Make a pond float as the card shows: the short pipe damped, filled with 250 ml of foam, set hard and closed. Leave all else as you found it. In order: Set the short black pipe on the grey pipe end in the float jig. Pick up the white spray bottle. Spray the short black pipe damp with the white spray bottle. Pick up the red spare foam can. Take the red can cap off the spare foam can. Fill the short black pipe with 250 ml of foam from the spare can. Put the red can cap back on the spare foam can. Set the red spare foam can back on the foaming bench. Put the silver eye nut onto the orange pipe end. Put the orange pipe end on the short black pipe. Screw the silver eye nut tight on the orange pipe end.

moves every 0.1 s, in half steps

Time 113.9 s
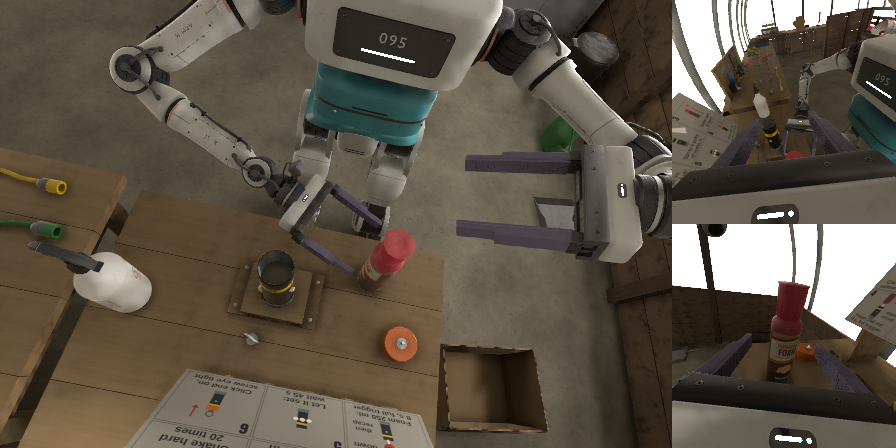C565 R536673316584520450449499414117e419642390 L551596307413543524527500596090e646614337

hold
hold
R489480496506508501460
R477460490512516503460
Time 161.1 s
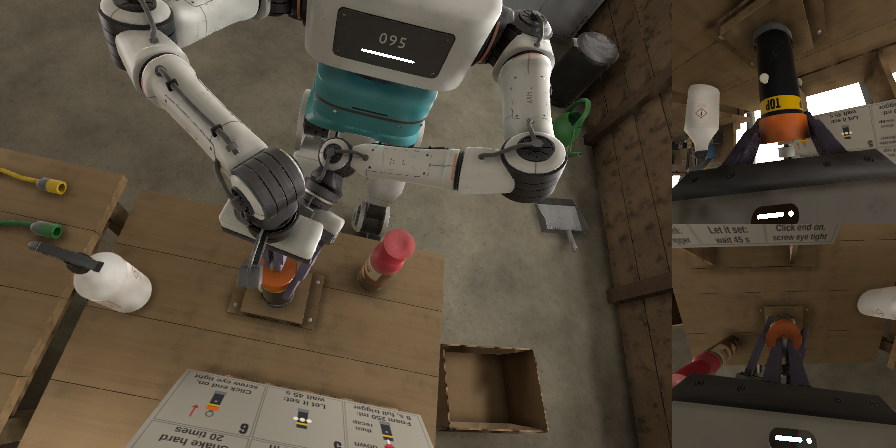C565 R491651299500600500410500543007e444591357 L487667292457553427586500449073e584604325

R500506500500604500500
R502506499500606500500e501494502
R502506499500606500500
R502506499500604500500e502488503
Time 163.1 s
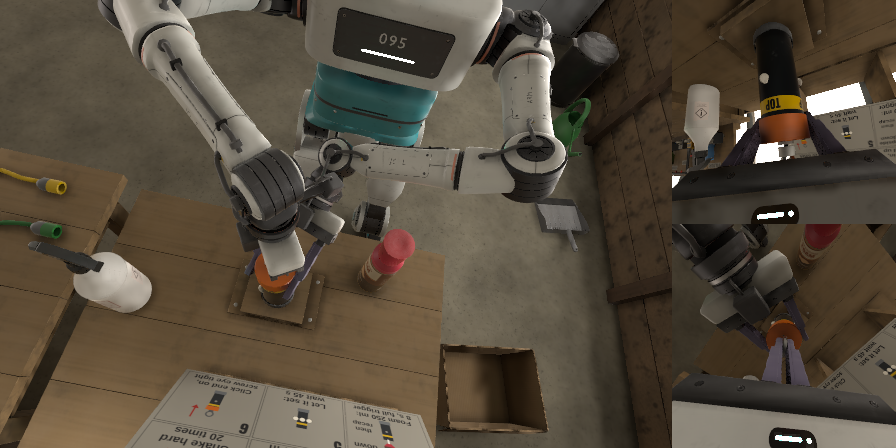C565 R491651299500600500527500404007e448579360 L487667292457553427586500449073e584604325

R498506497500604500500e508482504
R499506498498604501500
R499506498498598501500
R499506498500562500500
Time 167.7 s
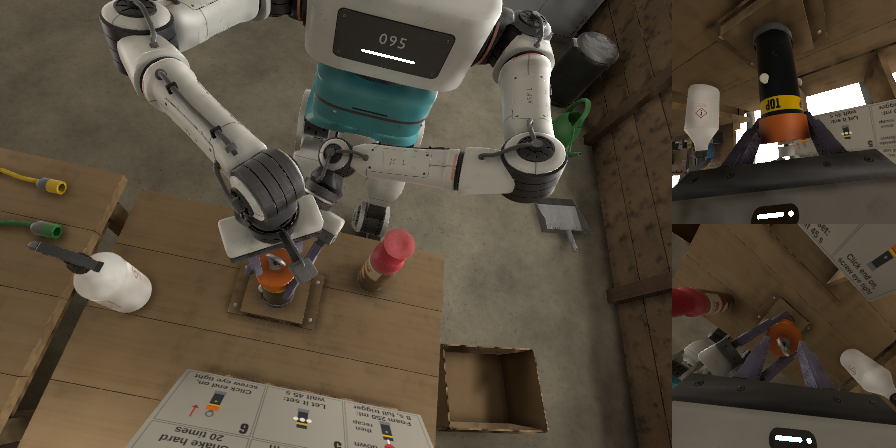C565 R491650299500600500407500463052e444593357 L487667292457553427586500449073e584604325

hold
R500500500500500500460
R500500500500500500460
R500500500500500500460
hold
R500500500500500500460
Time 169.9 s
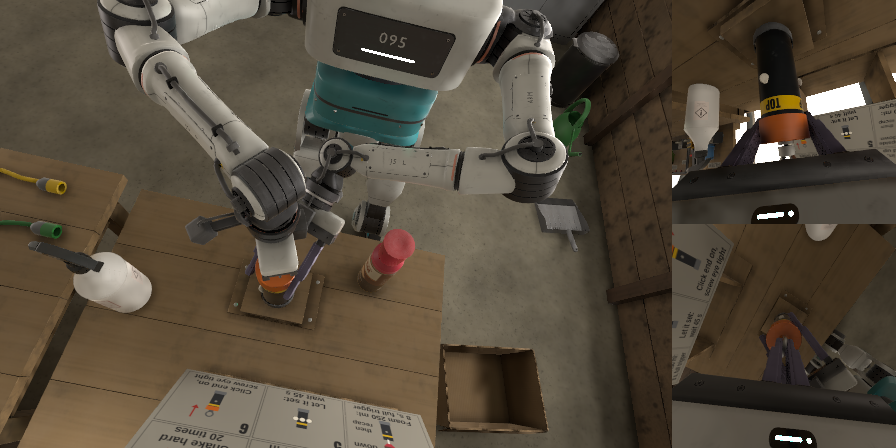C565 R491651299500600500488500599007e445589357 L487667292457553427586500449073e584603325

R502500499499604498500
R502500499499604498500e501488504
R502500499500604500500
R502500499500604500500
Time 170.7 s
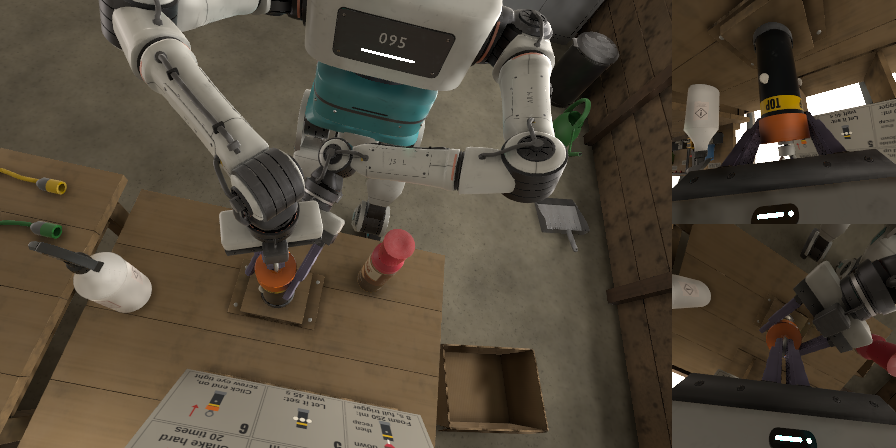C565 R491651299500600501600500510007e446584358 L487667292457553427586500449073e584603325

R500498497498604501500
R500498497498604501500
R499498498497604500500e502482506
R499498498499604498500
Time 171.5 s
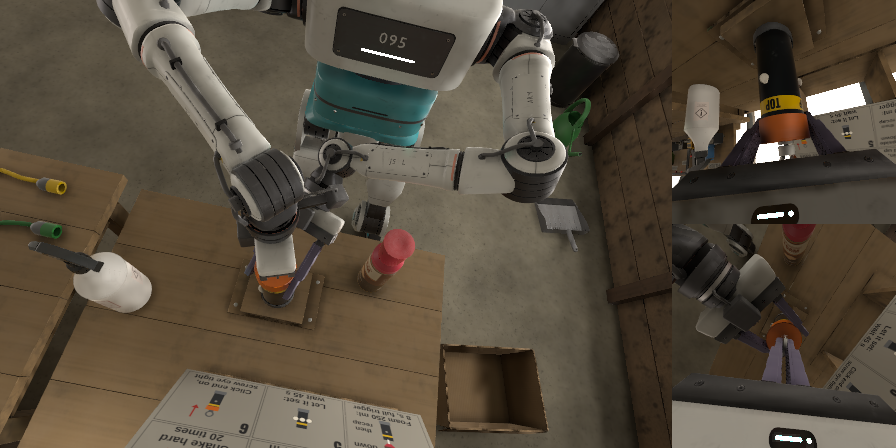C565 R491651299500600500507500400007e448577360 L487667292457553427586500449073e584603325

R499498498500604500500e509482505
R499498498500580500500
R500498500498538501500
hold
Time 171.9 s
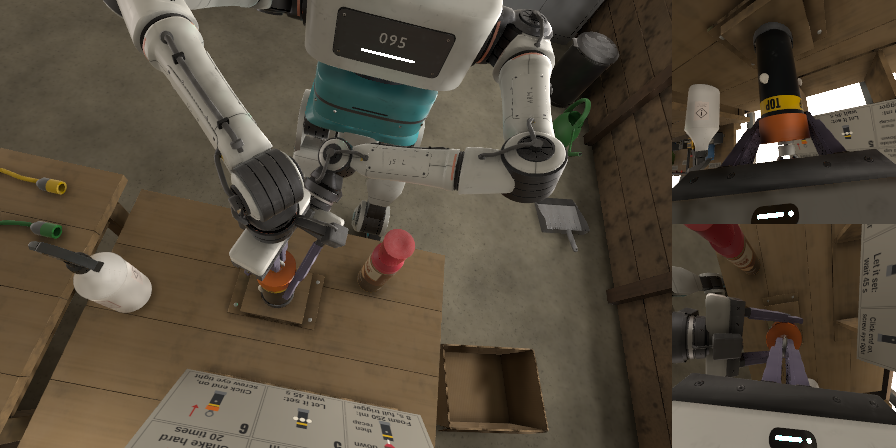C565 R491651299500600500453500412007e450574361 L487667292457553427586500449073e584603325

R499498498500500500500
hold
hold
R500498500498500501540
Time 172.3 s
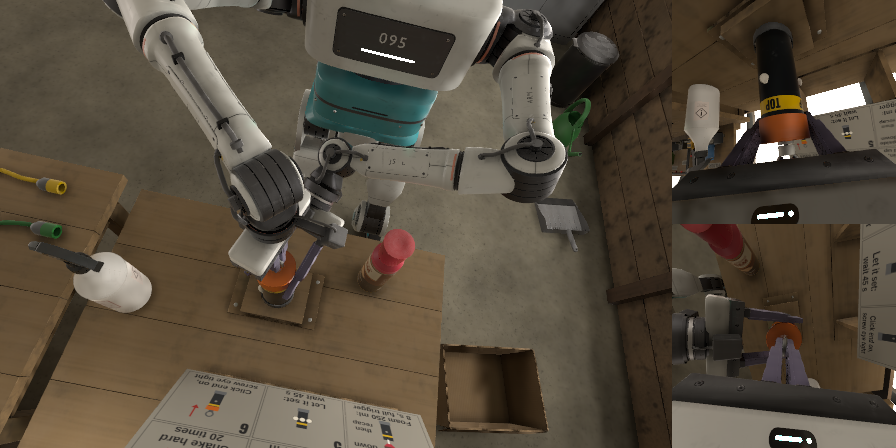C565 R491651299500600500453500412007e450575361 L487667292457553427586500449073e584603325

R500498500498500501540
R500498500500500500540
R499498498500500500540
R500498500500498500536
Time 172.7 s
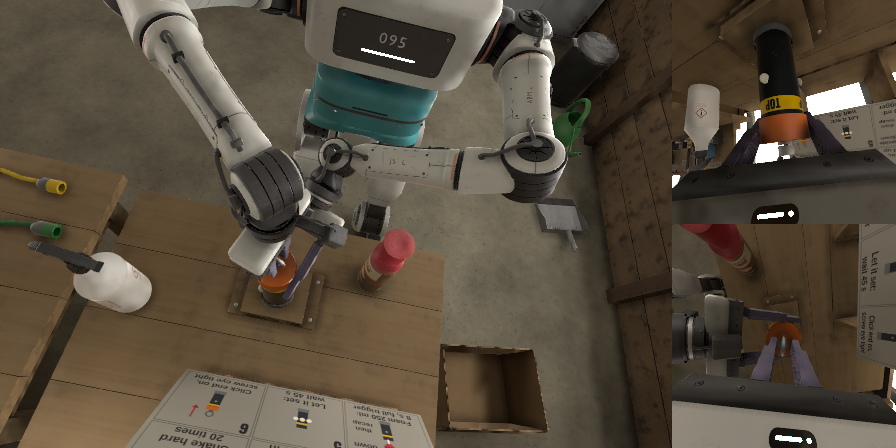C565 R491650298500600500452500412037e450574361 L487667292457553427586500449073e584603325

hold
R501502502500500500500
hold
R500500500
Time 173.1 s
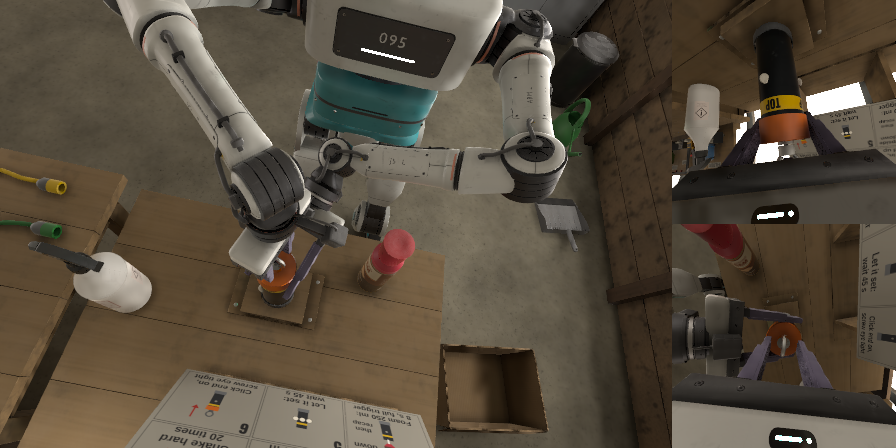C565 R491651299500600500453500412047e450574361 L487667292457553427586500449073e584604325

hold
R500500500
hold
hold
hold
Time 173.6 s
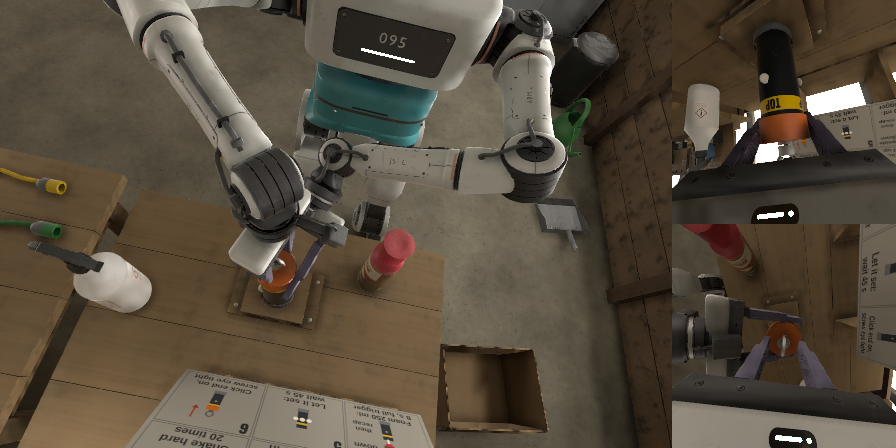C565 R491650299500600500453500412052e450574361 L487667292457553427586500449073e584604325

R500500500500476500500
R500500500500434500500
R500500500500406500500e495514496
R500500500500398500500
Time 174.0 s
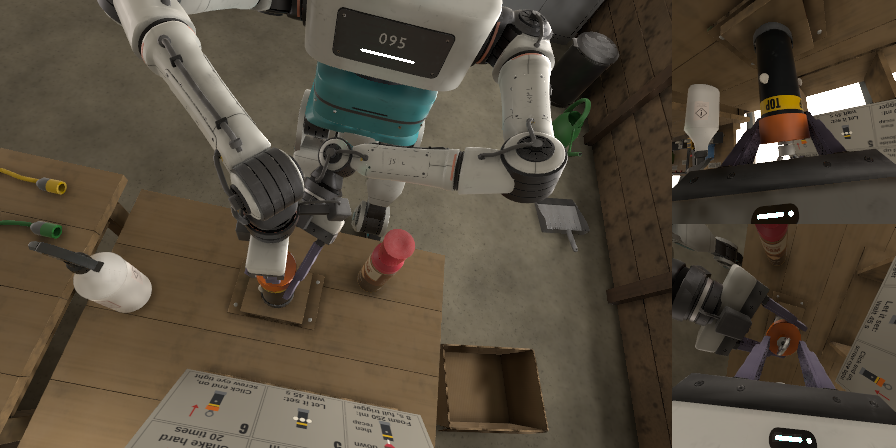C565 R491650299500600500504500400052e449577360 L487667292457553427586500449073e584604325

R500500500500396500500
R498500501500396500500e493510498
R500500500500396500500
R500500500500396500500
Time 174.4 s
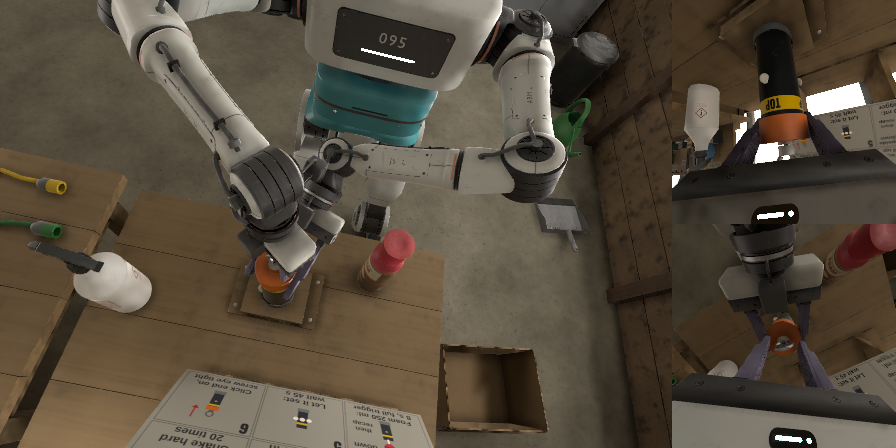C565 R491650299500600500575500433052e447580360 L487667292457553427586500449073e584604325

R500502500500398500500
R500500500498398501500e498510497
R500500500498396501500
R500500500500396500500
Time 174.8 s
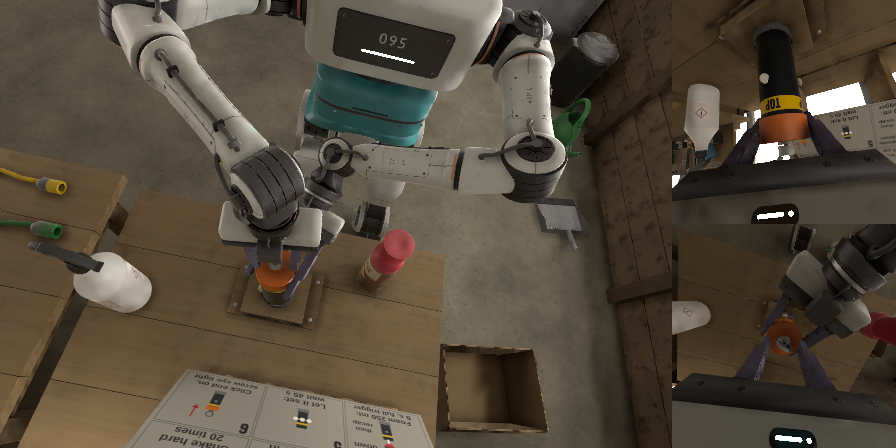C565 R491650299500600500600500506052e446583359 L487667293457553427586500449073e584604325

R500500500501396502500e499512496
R500500500500396500500
R502500499500396500500e499508498
R500500500500396500500
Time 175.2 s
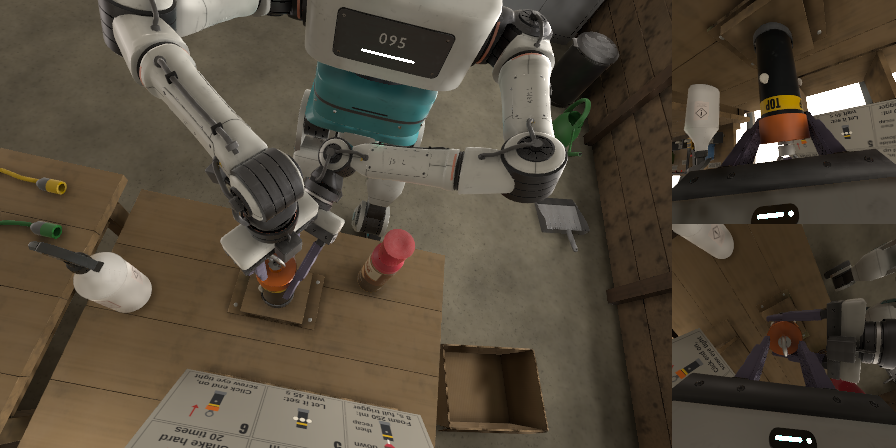C565 R491650298500600500565500576052e445586358 L487667292457553427586500449073e584604325

R500500500500396500500
R500500500500398500500e499508498
R500500500498398501500
R500498500498396501500
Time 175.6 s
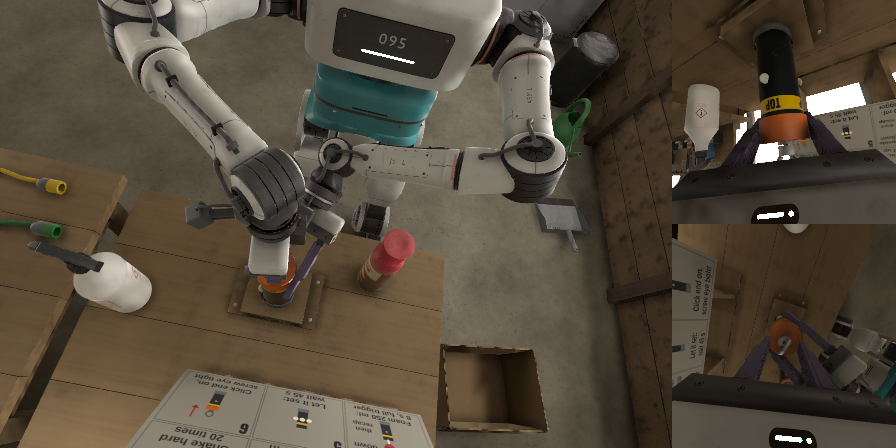C565 R491650299500600500491500600052e445588358 L487667293457553427586500449073e584604325

R500500500500396500500e499506498
R500502500500396500500
R500500500500396500500
R500500500500396500500e499508498
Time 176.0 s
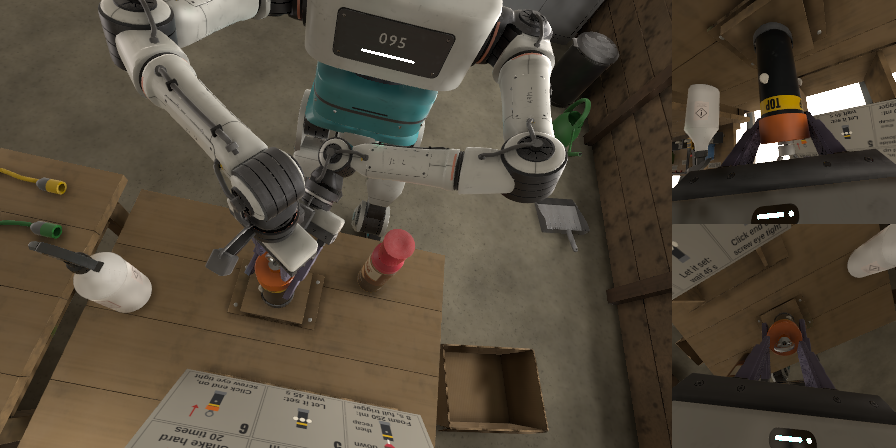C565 R491650299500600500422500563052e444591357 L487667292457553427586500449073e584604325

R500500500500396500500
R500500500500396500500
R500500500500398500500e500502500
R500500500500398500500
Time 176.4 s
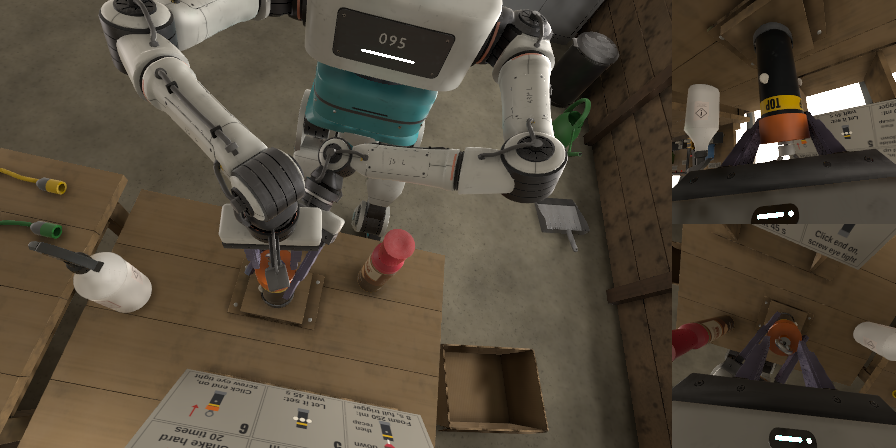C565 R491650299500600500401500489052e444592357 L487667292457553427586500449073e584604325

R500500500500420500500
R500502500500462500500
R500500500
hold
R500500500500500500460
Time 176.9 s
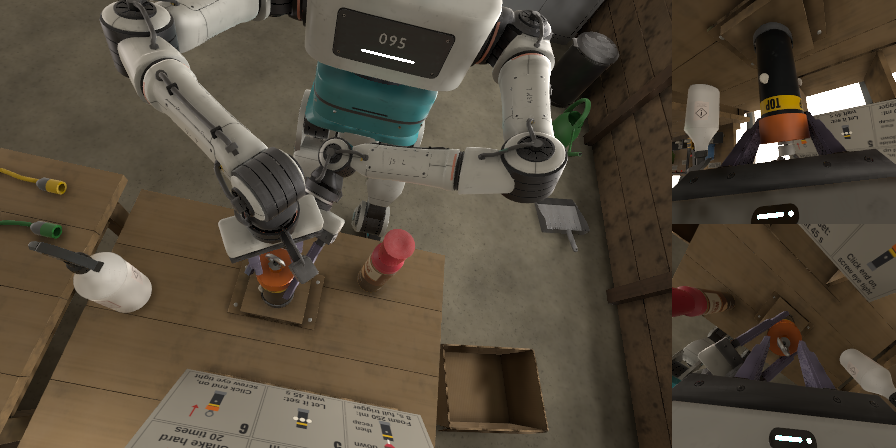C565 R491650299500600500407500463052e444593356 L487667292457553427586500449073e584604325

R500500500500500500460
R500500500500500500460
R500500500500500500460
R500500500500500500475
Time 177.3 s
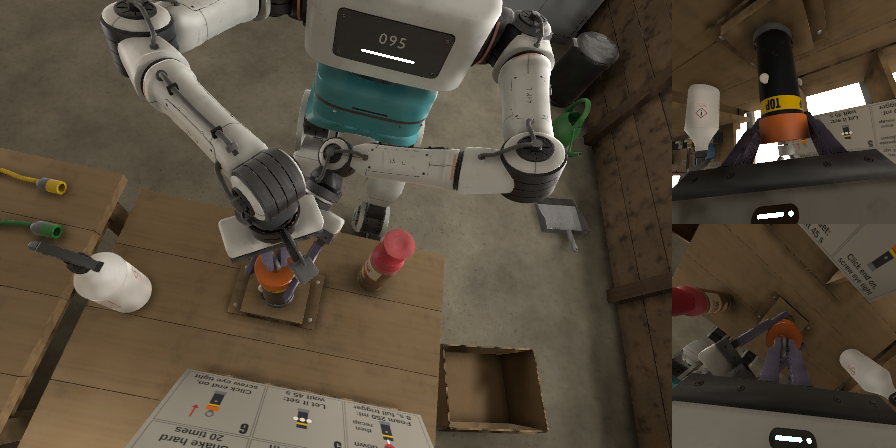C565 R491650299500600500407500462012e444593356 L487667293457553427586500449073e584604325

R500500500
hold
hold
R500500500500524500500
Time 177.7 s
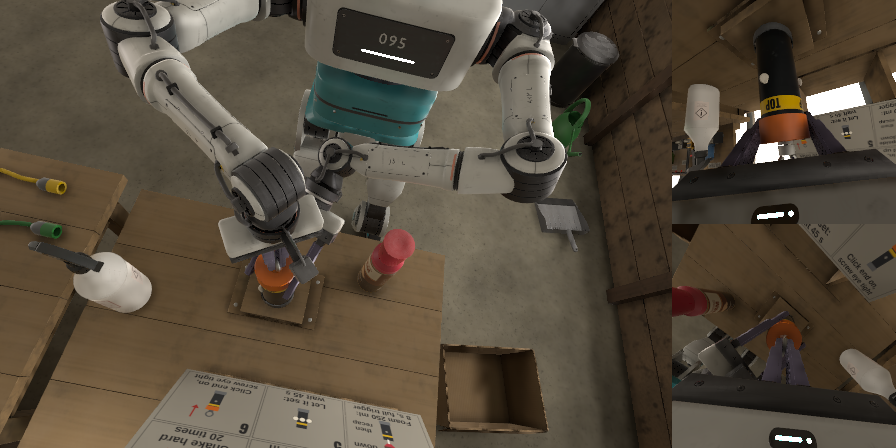C565 R491650299500600500406500465007e444593356 L487667293457553427586500449073e584604325

R500500500500566500500e500492503
R500500500500594500500
R500500500500604500500
R500500500500604500500e500490503
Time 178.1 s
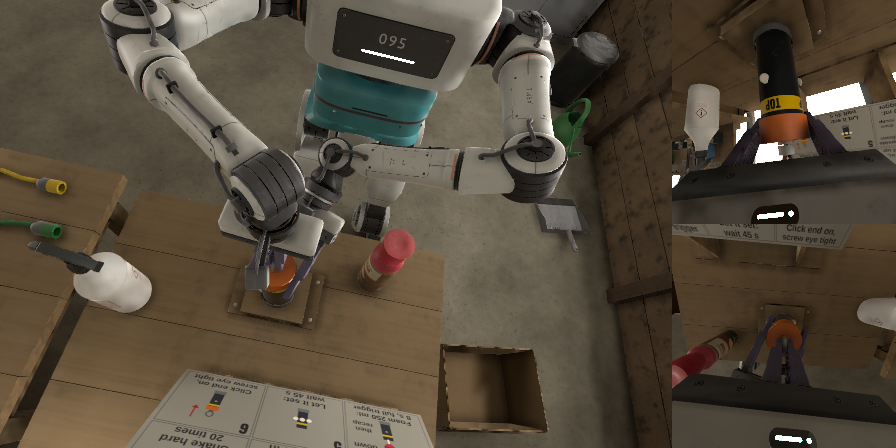C565 R491650299500600500406500534007e444592357 L487667293457553427586500449073e584604325

R500500500500604500500
R502500499500604500500
R502500499500604500500e503492500
R502500499500604500500
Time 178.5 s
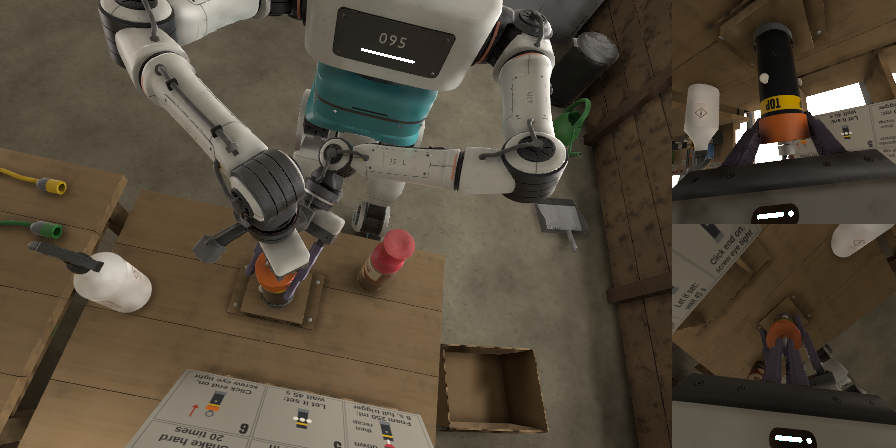C565 R491651299500600500459500591007e445590357 L487667292457553427586500449073e584604325

R500500500500604500500e501488504
R502500499499604498500
R502500499500604500500
R502500499500604500500e502486503
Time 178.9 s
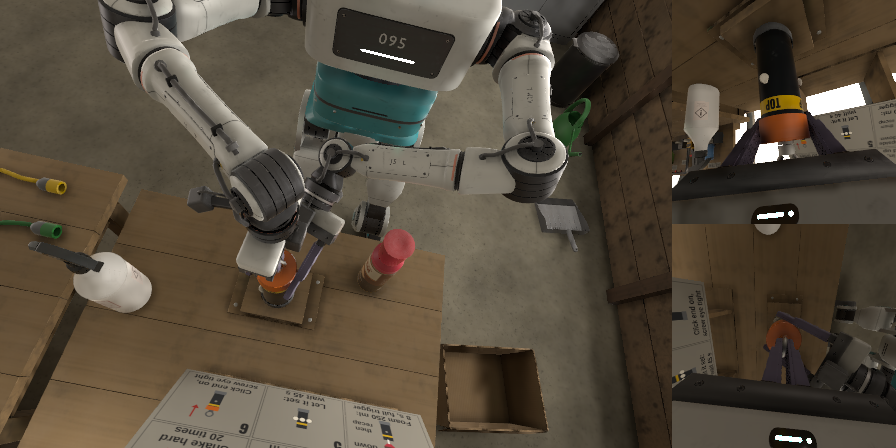C565 R491651299500600501537500593007e445588358 L487667292457553427586500449073e585604325

R502500499500604500500
R502500499498604501500
R502500499498604501500e502488503
R500500497500604500500
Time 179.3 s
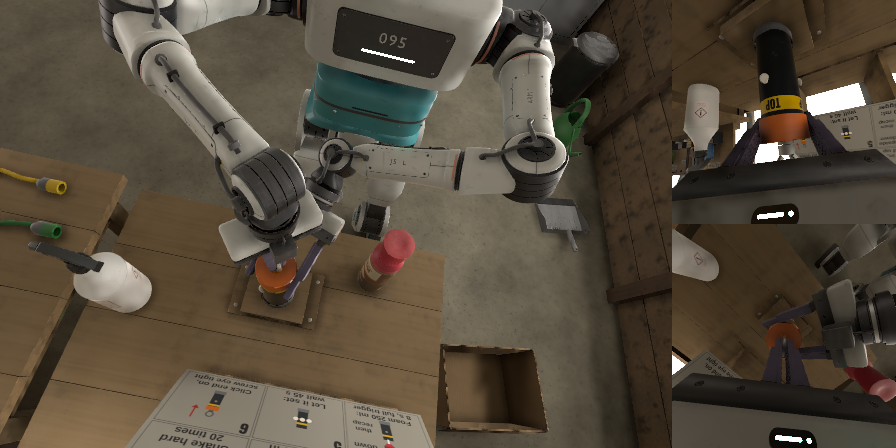C565 R491651299500600500592500539007e445585358 L487667292457553427586500449073e585604325

R500500497500604500500e504486505
R500500497500604500500
R500498497498604501500
R499498498498604501500e504484505
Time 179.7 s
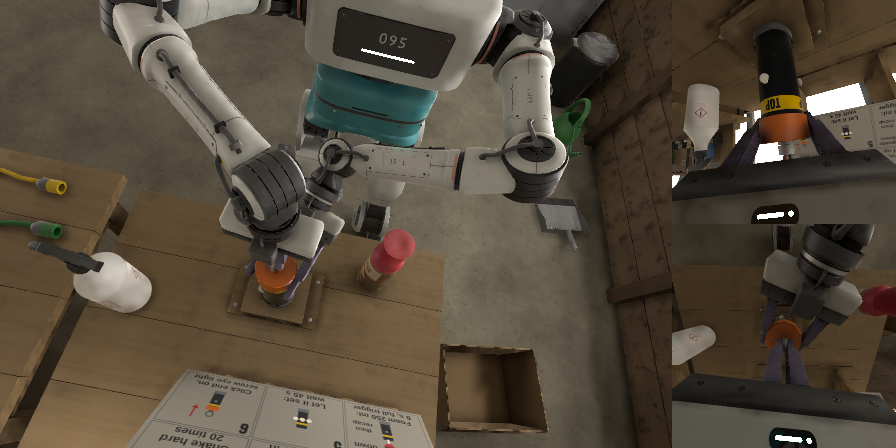C565 R491651299500600500592500461007e446583359 L487667292457553427586500449073e584603325

R499498498500604500500
R499498498500604500500e506482505
R499498498500604500500
R499498498498604501500
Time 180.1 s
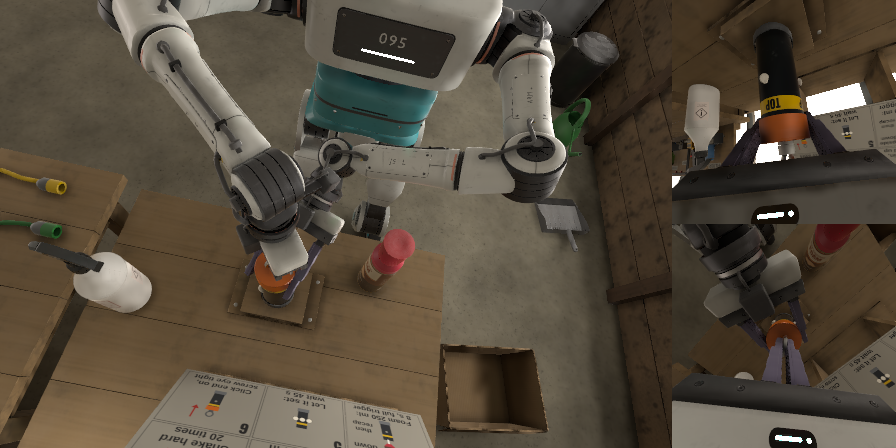C565 R491651299500600500536500407007e447579360 L487667292457553427586500449073e584603325

R499498498498604501500e508482504
R499498498500604500500
R499498498500604500500
R499498498500580500500e508484504
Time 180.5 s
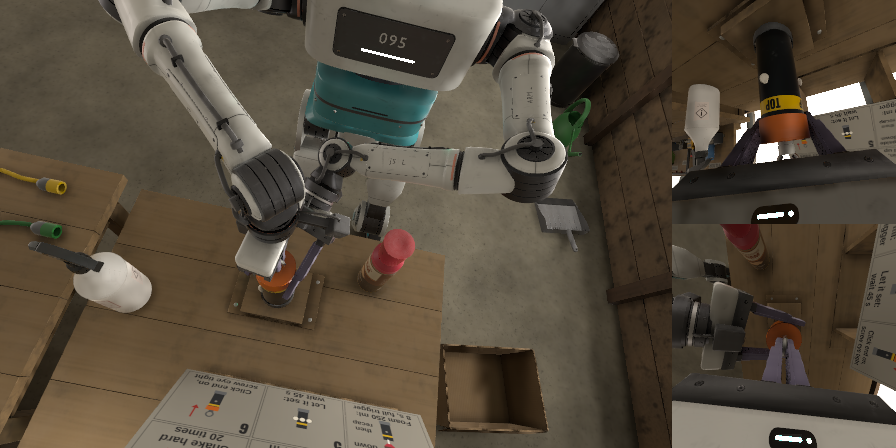C565 R491651299500600500461500408007e449576360 L487667292457553427586500449073e584603325

R499498498500538500500
hold
hold
R500498500498498501540
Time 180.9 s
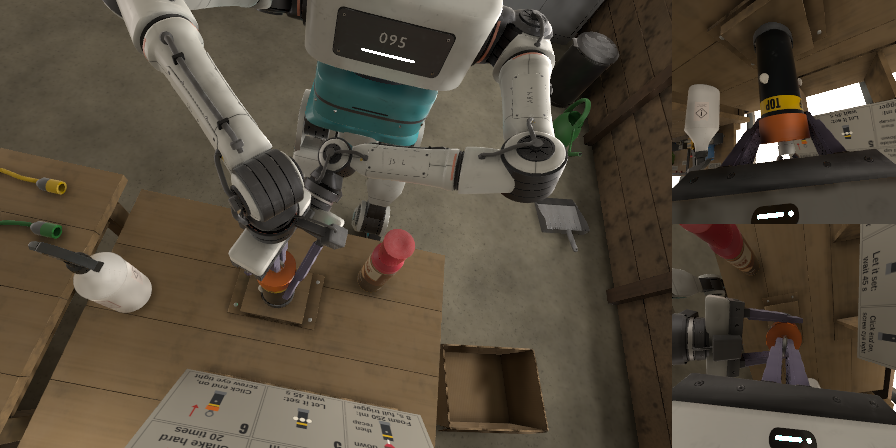C565 R491651299500600500452500412007e450575361 L487667292457553427586500449073e584603325

R500498500498498501540
R500498500500500500540
R499498498500500500540
R500500500500500500528
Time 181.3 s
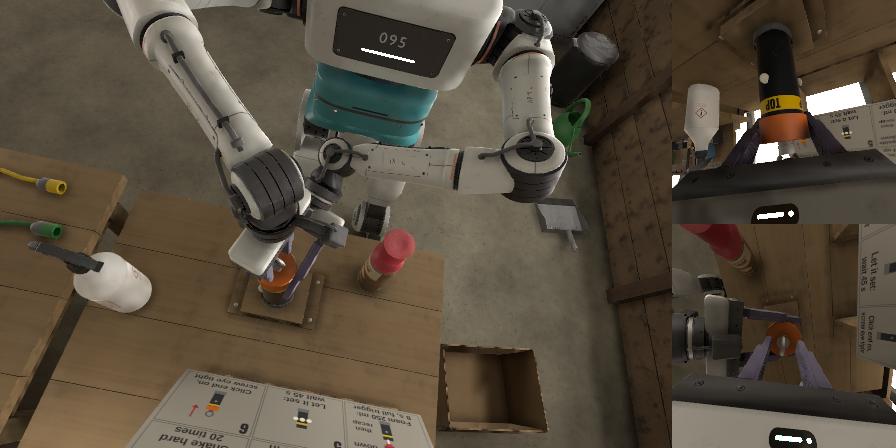C565 R491650298500600500452500412047e450575361 L487667292457553427586500449073e584603325

hold
hold
hold
R500500500500492500500
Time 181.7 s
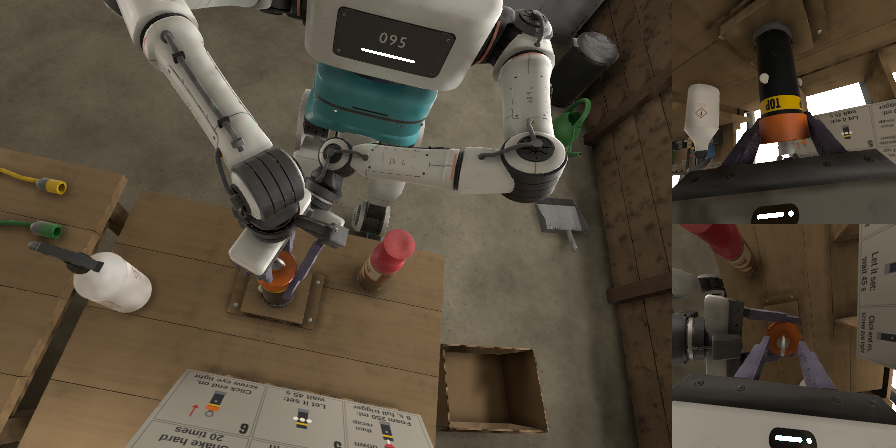C565 R491650298500600500453500412052e450575361 L487667292457553427586500449073e584603325

R500500500500454500500
R500500500500414500500
R498500501500396500500e492516496
R500500500500392500500
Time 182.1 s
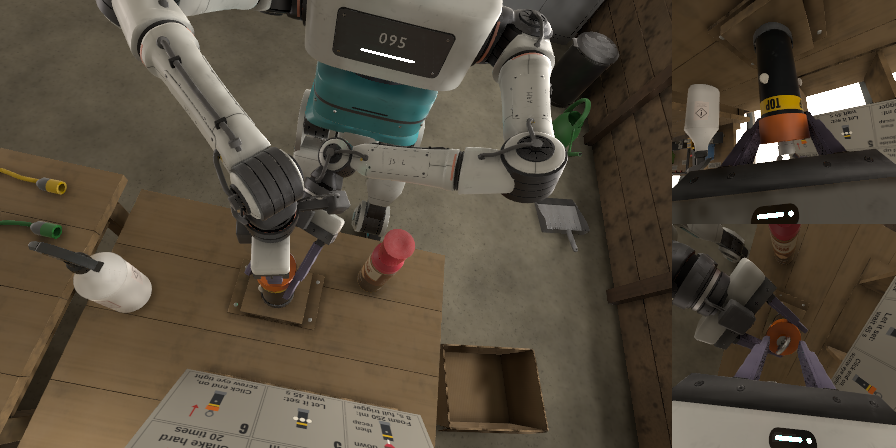C565 R491650298500600500516500401052e448577360 L487667292457553427586500449073e584603325

R501500502500392500500
R500500500500394500500e496512495
R500502500501394502500
R500500500500394500500
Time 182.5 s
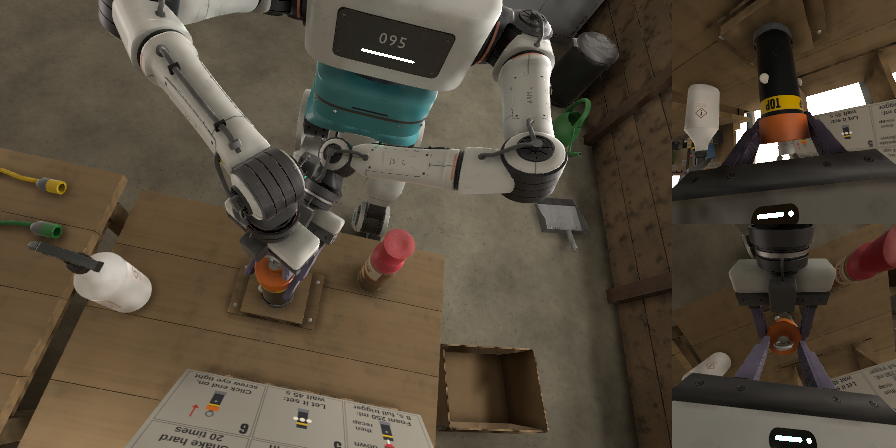C565 R491650299500600500583500445052e447581359 L487667292457553427586500449073e584604325

R500500500500394500500e496510498
R498500501500392500500
R502500499500392500500
R500500500500394500500e498512497
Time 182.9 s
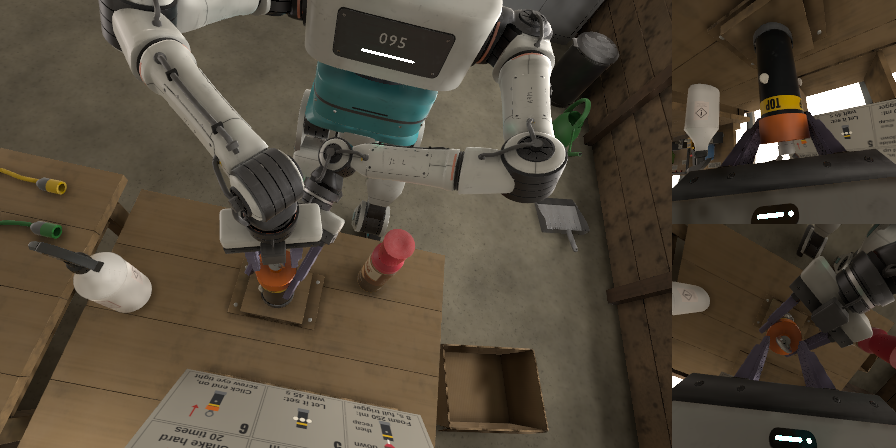C565 R491651298500600500597500523052e446584358 L487667292457553427586500449073e584604325

R500500500498394501500
R501500502498400501500
R500500500500438500500
hold
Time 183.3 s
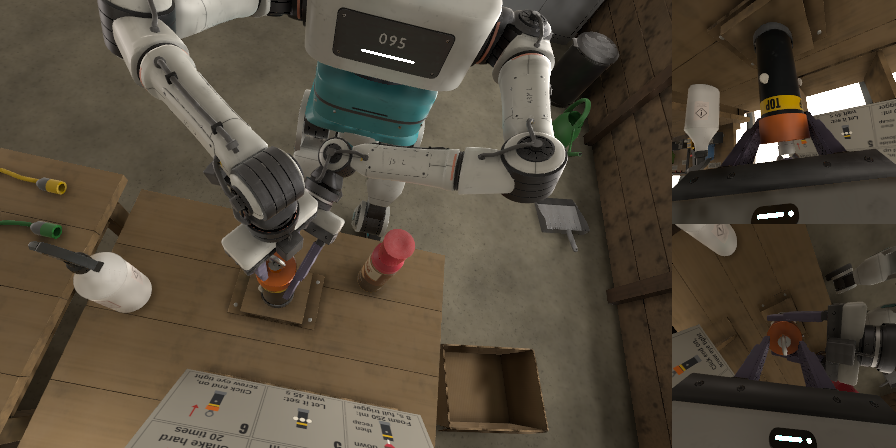C565 R491650299500600500568500573052e445587358 L487667292457553427586500449073e584604325

R500500500500498500500
R500502500500500500460
R500500500500500500460
R500500500500500500460
hold
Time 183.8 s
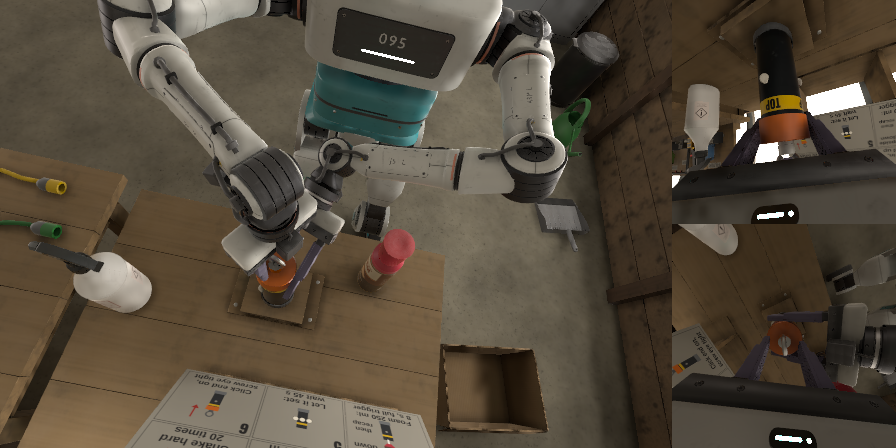C565 R491650299500600500568500573046e445587358 L487667292457553427586500449073e584604325

hold
R500500500500500500465
hold
hold
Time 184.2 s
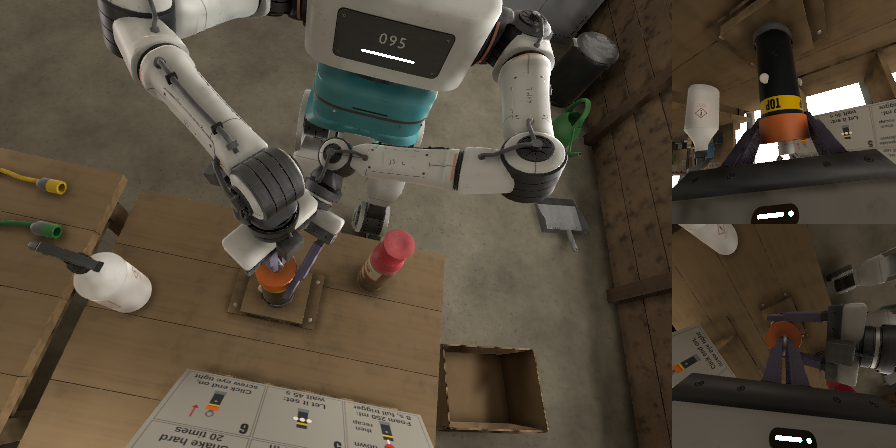C565 R491650299500600500568500573007e445587358 L487667292457553427586500449073e584604325

R499500498500506500500
R499500498500532500500e503492500
R500500500500560500500
R500500500500574500500
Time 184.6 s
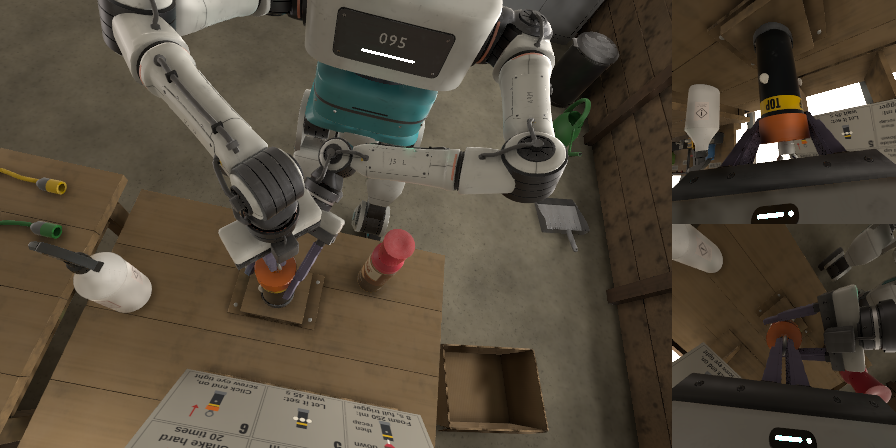C565 R491650299500600500587500549007e445586358 L487667292456553427586500449073e584603325

R500500500500570500500e504488502
R500500500500544500500
hold
R500500497500510500500
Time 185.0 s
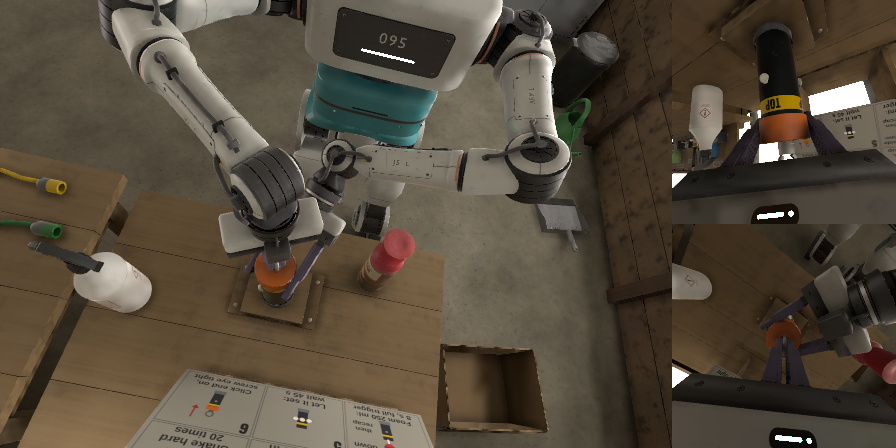C565 R491650299500600500596500527007e445584359 L487667293454553428584500446073e586603324

hold
hold
R499500498498508501540 L503500498500492500537
R499500498498508501540
R499500498500508500540
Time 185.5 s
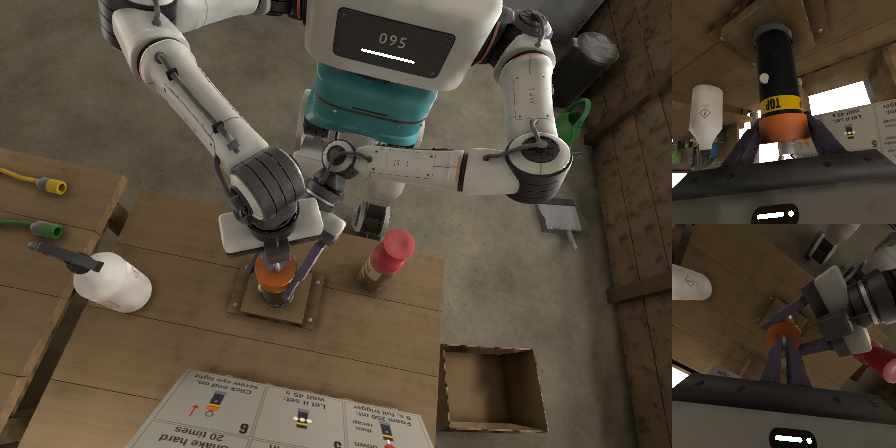C565 R491650299500600500597500526020e446584359 L487667292455553428585500447073e586603324

R500500500500504500530
hold
hold
R500496500
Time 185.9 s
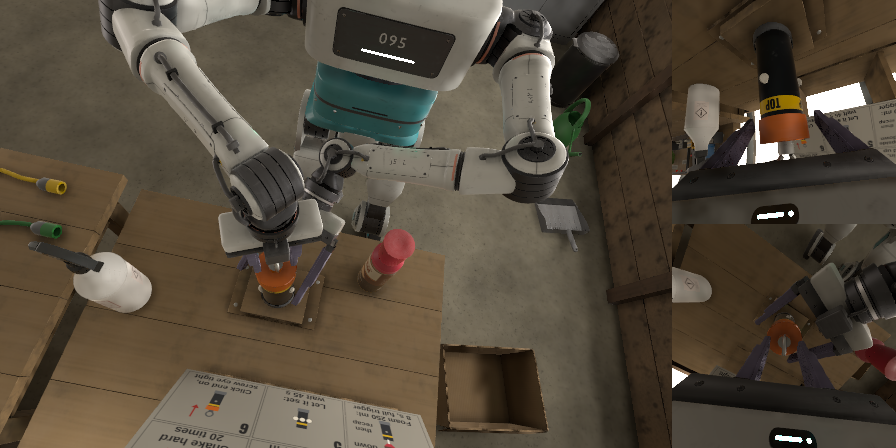C565 R491650299500600500597500524050e446584359 L487667292457553427586500449110e585604325

R500472500
R497448502 L501498504
R481436512 L512486521e501482502
R463438524 L522472538
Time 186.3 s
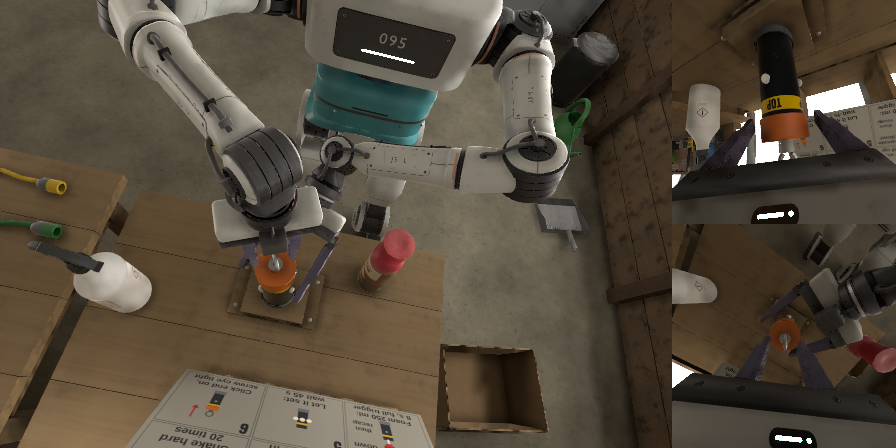C565 R489641300500600500597500524050e445581360 L488666294457553427586500449110e585602325

R441456535 L530464548
R429478542e443490547 L533460555
R428492544e442496550 L535458559
R431496541e447502549 L534458557
